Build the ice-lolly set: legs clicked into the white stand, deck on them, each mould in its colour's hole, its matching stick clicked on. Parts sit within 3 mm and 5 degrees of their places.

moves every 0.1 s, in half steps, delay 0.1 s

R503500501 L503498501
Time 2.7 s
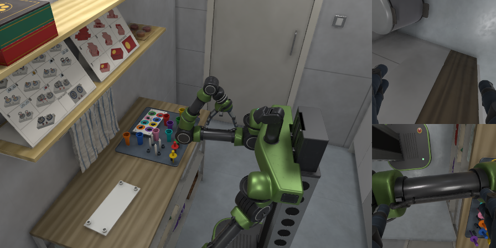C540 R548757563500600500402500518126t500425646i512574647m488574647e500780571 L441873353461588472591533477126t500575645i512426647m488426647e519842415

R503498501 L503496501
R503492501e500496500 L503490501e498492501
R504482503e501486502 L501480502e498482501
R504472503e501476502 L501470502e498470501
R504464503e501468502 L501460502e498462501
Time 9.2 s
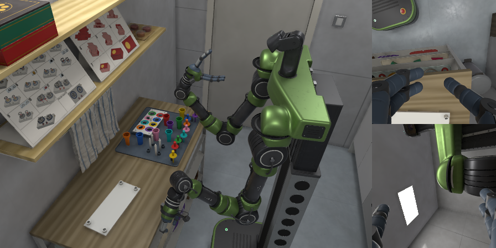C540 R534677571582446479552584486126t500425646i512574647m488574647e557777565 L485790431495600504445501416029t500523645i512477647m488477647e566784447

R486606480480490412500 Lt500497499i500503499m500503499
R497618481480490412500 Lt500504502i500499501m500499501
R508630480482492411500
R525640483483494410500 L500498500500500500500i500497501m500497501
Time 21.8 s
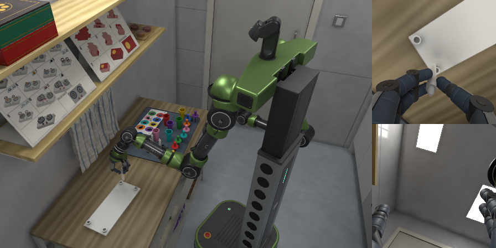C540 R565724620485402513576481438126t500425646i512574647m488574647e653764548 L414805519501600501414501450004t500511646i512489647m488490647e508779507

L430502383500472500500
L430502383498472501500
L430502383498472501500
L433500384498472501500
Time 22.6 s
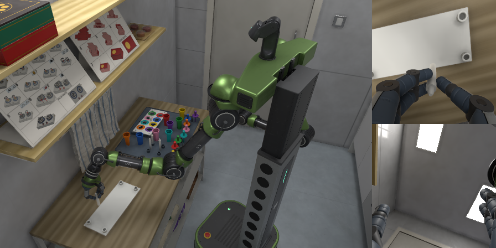C540 R565724620485402513576481438126t500425646i512574647m488574647e653764548 L389807479501600502435502424004t500511646i512489647m488490647e485767496

L447516409498478501500
L463524435498484501500
L482520464
hold
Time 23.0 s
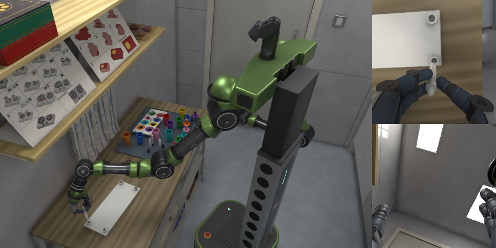C540 R565724619485402513576481438126t500425646i512574647m488574647e653764548 L379810463501600502446502416004t500511646i512489647m488490647e474757489

L501500497
hold
hold
hold
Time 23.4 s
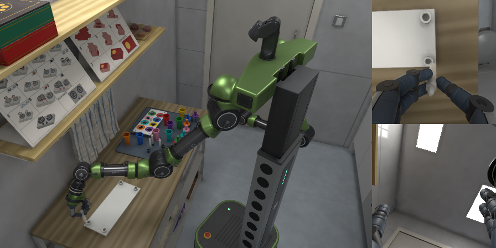C540 R565724620485402513576481438126t500425646i512574647m488574647e653764548 L378811461501600502446502416004t500511646i512489647m488490647e473756488

hold
hold
L503496501
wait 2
L512498508501498502500
L520500514501498504500
L520500514
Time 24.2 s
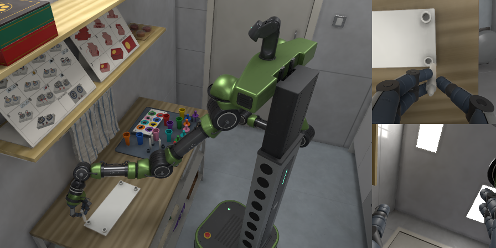C540 R565724620485402513576481438126t500425646i512574647m488574647e653764548 L378811461501600502447502415004t500511646i512489647m488490647e473757488

L514498508
hold
hold
hold
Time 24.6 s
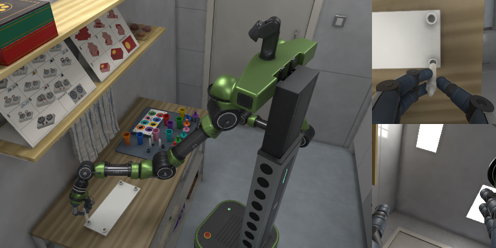C540 R565724620485402513576481438126t500425646i512574647m488574647e653764548 L381811463499600502447501415004t500511646i512489647m488490647e476760489

L503510501
L503522501502502499500
L503532501
L503530501
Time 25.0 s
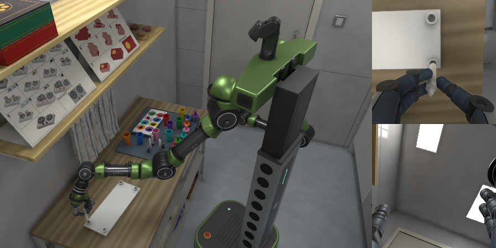C540 R565724620485402513576481438126t500425646i512574647m488574647e653764548 L381813463499600502447502415004t500511646i512489647m488490647e476760489

L503526501
L503522501
L503514501
hold
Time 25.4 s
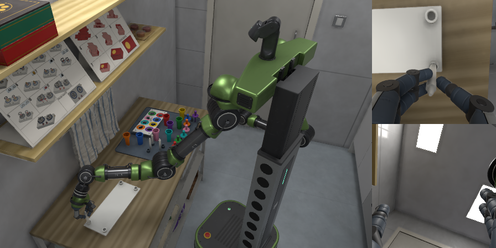C540 R565724620485402513576481438126t500425646i512574647m488574647e653764548 L381818463500600503446503416004t500511646i512489647m488490647e476759489

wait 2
Lt500499499i500501500m500501499
Lt500500501i500500501m500500501
Lt500502500i500498500m500498500
Lt500503500i500497500m500497500
Lt500504499i500495499m500496499
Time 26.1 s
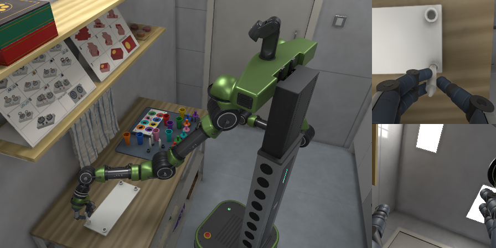C540 R565724620485402513576481438126t500425646i512574647m488574647e653764548 L381819463500600503446502416007t500512646i512488647m488488647e476759489

Lt500507500i500493500m500493500
Li500495500
Lt500504500m500496500
Lm500499500
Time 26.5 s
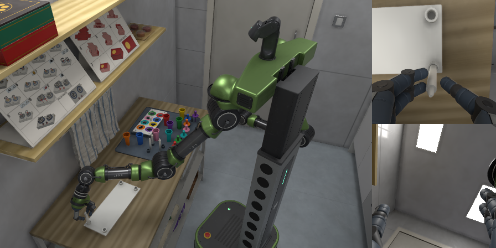C540 R565724620485402513576481438126t500425646i512574647m488574647e653764548 L381819463500600503446502416019t500519646i512483647m488482647e476759489

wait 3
L502490499498500501500
L504478500494500502500
L505466502489500506500
L507460506484500508500
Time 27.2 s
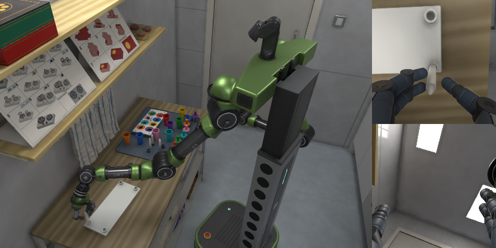C540 R565724619485402513576481438126t500425646i512574647m488574647e653764548 L381817463499600501446501416020t500519645i512482647m488482647e476760489

L509458512481500511500
L513458517479500512500
L517466523478498510500
L521474526482500509500
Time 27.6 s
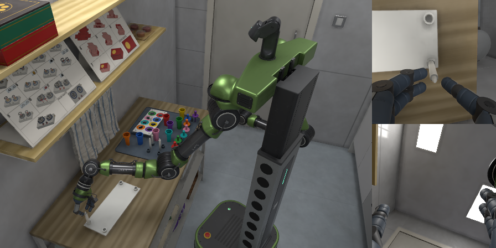C540 R565724620485402513576481438126t500425646i512574647m488574647e653764548 L382811465493599490447488416020t500519645i512482647m488482647e480764493

L517488523486500507500
L514500514
L507510508
L505516502
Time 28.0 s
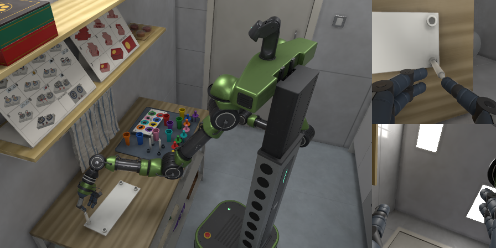C540 R565724620485402513576481438126t500425646i512574647m488574647e654764548 L384809468489598482448479417020t500519645i512482647m488482647e485767496

L503522501
L504528500
L507534502
L511544502
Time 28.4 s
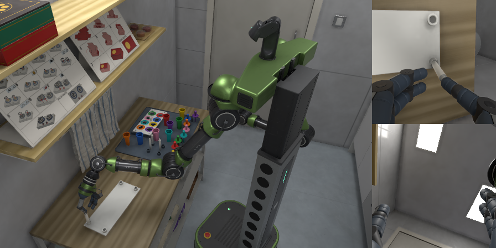C540 R565724620485402513576481438126t500425646i512574647m488574647e653764548 L384812468488598482448478418020t500519645i512482647m488482647e486768496

L511548502
Lt500498501
L509546501
Lt500496502
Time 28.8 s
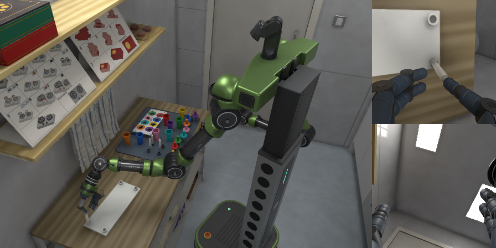C540 R566725620486402513576481438126t500425646i512574647m488574647e653764548 L385812468485597480448475418023t500522645i512482647m488482647e487768497

Lt500495502
hold
L506532498t500494501
L501508497
L500484500t500493501
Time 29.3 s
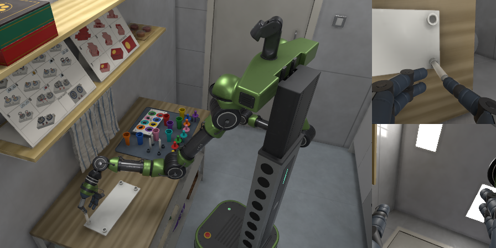C540 R566725620486402513576481438126t500425646i512574647m488574647e653764548 L385812469485597480448475418023t500522646i512482647m488482647e487769497

L502462506505500492500t500493500
L512440526504504494500
L527424556502510495500
L544430584502516495500t500505499i500497500m500497500
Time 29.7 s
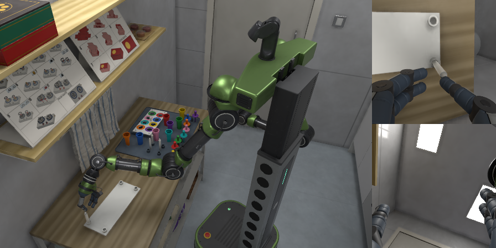C540 R564724619485402513576481438126t500425646i512574647m488574647e653764548 L385806471489598482446479418016t500515646i512482647m488482647e487769498

L555450606502522493500t500507499
L556474616504524492500
L556490622504524492500
L558498621504524492500
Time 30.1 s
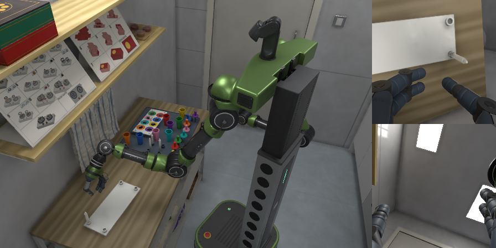C540 R565724620485402513576481438126t500425646i512574647m488574647e654764548 L393798488490598485436482425025t500521645i512479647m488479647e493772504

L561504622504524492500
L561506622504524494500
L559508623504524494500
L558510621504524494500
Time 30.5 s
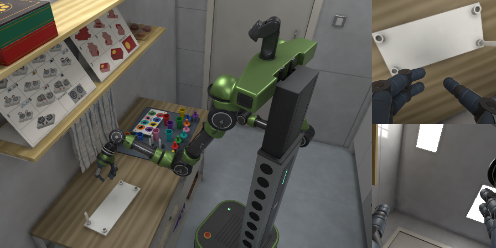C540 R565724620485402513576481438126t500425646i512574647m488574647e654764548 L402799507492599487427485434026t500522645i512479647m488479647e499775508

L558510621504524494500
L560510621504524494500
L560510621504524494500
L558508621504526494500
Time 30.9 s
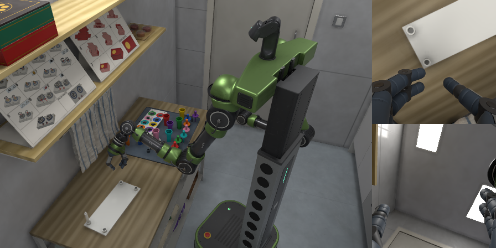C540 R565724620485402513576481438126t500425646i512574647m488574647e654764548 L412801528494599490417489445026t500522645i512479647m488479647e505777513

L559508623504526494500
L559508623504526494500
L558510621504524494500
L558510621504524494500
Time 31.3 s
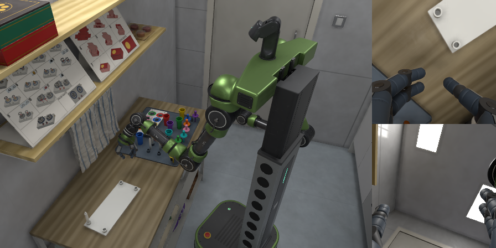C540 R565724620485402513576481438126t500425646i512574647m488574647e653764548 L422802549495600492410493458026t500522645i512479647m488479647e509777518

L560510621505524496500
L560508621507524495500
L558508621507524495500
L558508619507524495500
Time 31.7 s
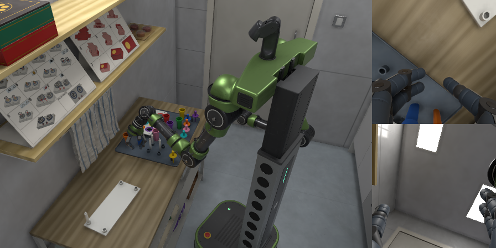C540 R565724620485402513576481438126t500425646i512574647m488574647e653764548 L432804570497600495404496471026t500522645i512479647m488479647e511777524

L558510619505524496500
L553508608505522496500
L543504591504520499500
L529504562504514499500
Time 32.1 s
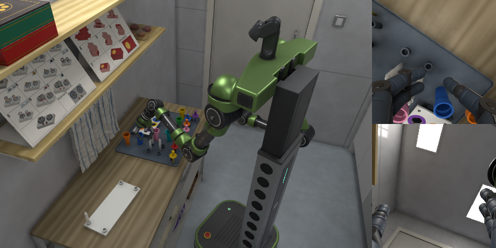C540 R565724620485402513576481438126t500425646i512574647m488574647e654764548 L442806593500600498401499486026t500522645i512479647m488479647e512774532

L516502532
L508500510
hold
hold
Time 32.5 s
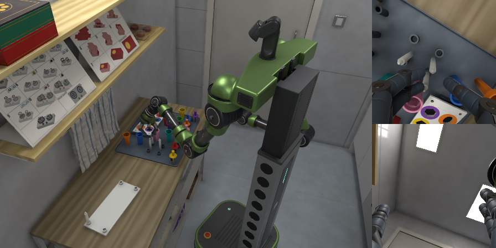C540 R565724620485402513576481438126t500425646i512574647m488574647e654764548 L445807599500600499400500491026t500522645i512479647m488479647e512773534

hold
hold
hold
L499500496
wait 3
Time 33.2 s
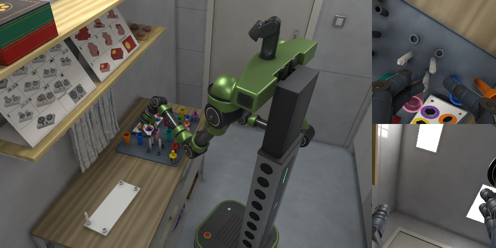C540 R565724620485402513576481438126t500425646i512574647m488574647e654764548 L445807599500600499400500491026t500522645i512479647m488479647e512773534

L503520497
L504540499502502499500t500497500i500503500m500503500
L504560499t500498499i500502499m500502499
L502562499t500497500i500502500m500503500
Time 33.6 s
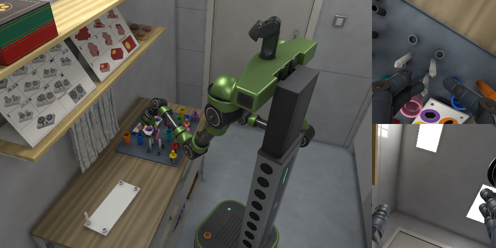C540 R565724620485402513576481438126t500425646i512574647m488574647e654764548 L445811599500600500400500491024t500521645i512480647m488480647e513774533

L501556497i500502500
L501544497i500501500
L501526497t500499500i500502500m500502500
Lt500500501i500500501m500500499
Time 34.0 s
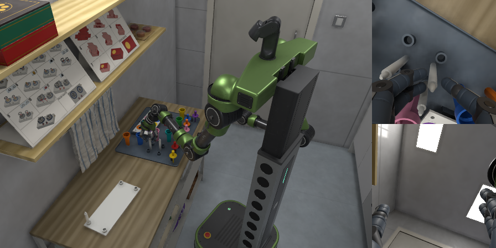C540 R565724620485402513576481438126t500425646i512574647m488574647e654764548 L445820599500600500400500491020t500519645i512482647m488482647e514775532

Lt500501500i500499500m500499500
Lt500496500i500504500m500504500
Lt500494500i500506500
Lt500495500
Lt500495500i500506500m500505500
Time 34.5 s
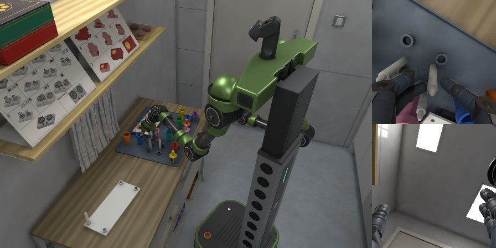C540 R565724620485402513576481438126t500425646i512574647m488574647e654764548 L445821599500600500400500491014t500516646i512485647m488485647e514775531

Lt500495500i500506500m500505500
Lt500495500i500506500m500505500
Lt500499500i500506500m500501500
Lt500497499i500502499m500502499
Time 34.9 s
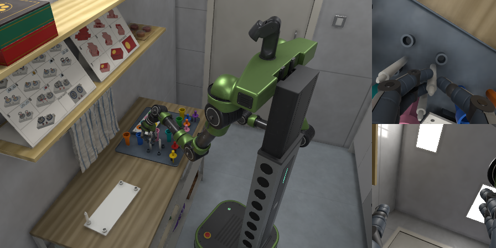C540 R565724620485402513576481438126t500425646i512574647m488574647e654764548 L445821599500600500400500491005t500511646i512491647m488489647e514775531

hold
Li500500499
hold
hold
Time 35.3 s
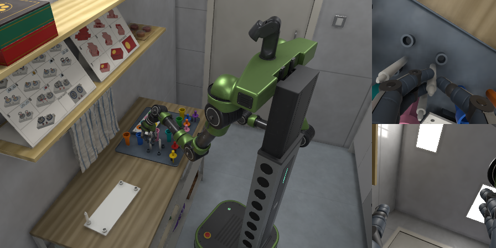C540 R565724620485402513576481438126t500425646i512574647m488574647e654764548 L445821599500600500400500491004t500511646i512492647m488489647e514775531

L500472500
L499444498
L496416489500498500500
L493410471500494500500
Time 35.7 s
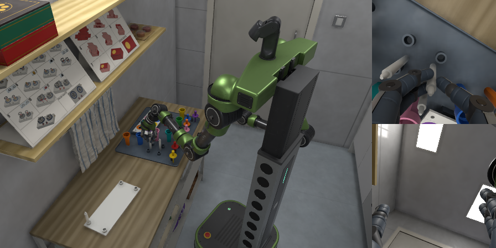C540 R565724620485402513576481438126t500425646i512574647m488574647e654764548 L445817599500600500400500491004t500511646i512491647m488488647e514775532

L483424438500486500500
L473448405500478500500
L465476379500474500500
L463492367500472500500
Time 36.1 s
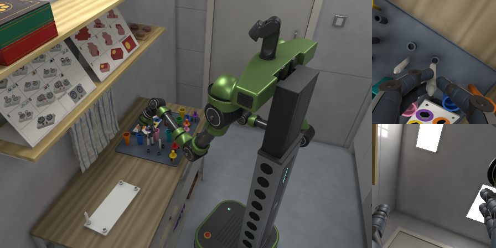C540 R565724620485402513576481438126t500425646i512574647m488574647e654764548 L442804590500600501401500485004t500511646i512491647m488488647e513775530

L461500363500470500500
L464504364498468501500
L464504364497468499500
L462504365498470501500
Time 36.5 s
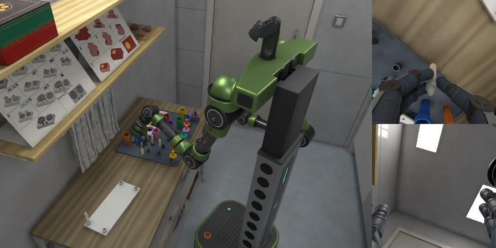C540 R565724620485402513576481438126t500425646i512574647m488574647e653764548 L435804565500600501406500466004t500511646i512491647m488488647e514779518

L461502363500470500500
L461502363500470500500
L463502362500470500500
L462502365498470501500
